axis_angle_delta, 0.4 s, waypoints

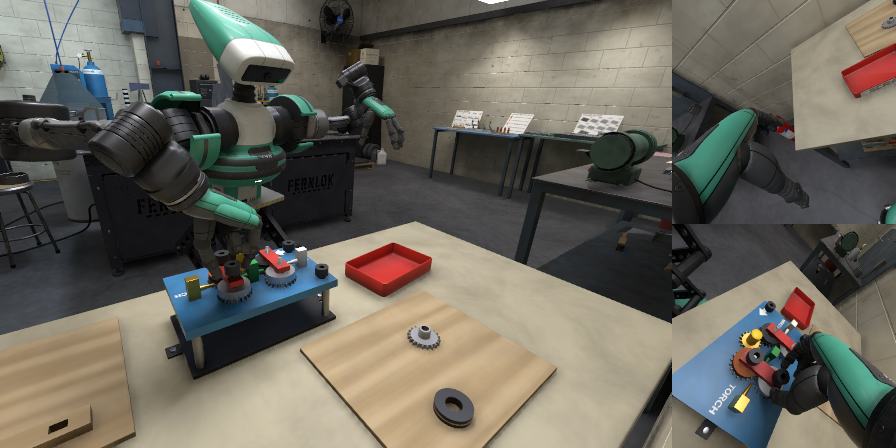R 458 -411 138, -1 -1 -100, 22 97 -1, 18, tips 15 24 124, 15 71 125, 7 44 71, -10 40 62, -22 40 55. L 379 228 252, 1 0 -100, -100 0 -1, 96, tips 15 12 123, 21 -106 124, 4 -106 125, -13 -107 122, -28 -104 102. Base. Camera 828 -694 383, -51 78 -36, 83 55 3

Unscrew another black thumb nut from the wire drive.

right position: 0.0 0.1 0.0; rotation: 0.00 -0.01 -1.00 51.1; gripper: 1.8; thumb: 0.0 0.0 0.0; index: 0.0 -0.1 0.0; middle: 0.0 0.0 0.4; ring: 0.0 -0.1 0.3; little: 0.1 0.0 0.4
left position: 0.0 0.0 0.0; rotation: 0.10 0.98 0.17 0.4
base: 0.0 0.0 0.0
